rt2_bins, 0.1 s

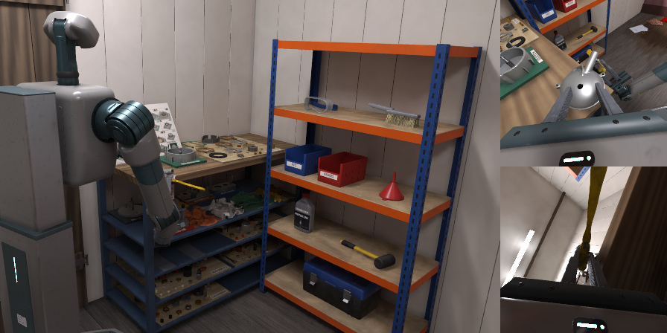R 583 68 856, 46 26 85, 48 74 -48, 21. L 561 190 904, 50 -58 -64, -78 -63 -4, 58. Base. Camera -823 -1152 1470, 84 47 -28, 50 -86 4

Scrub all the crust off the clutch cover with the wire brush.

0 132 124 127 128 128 128 254 128 128 128 128 128 128 140 128 128 128
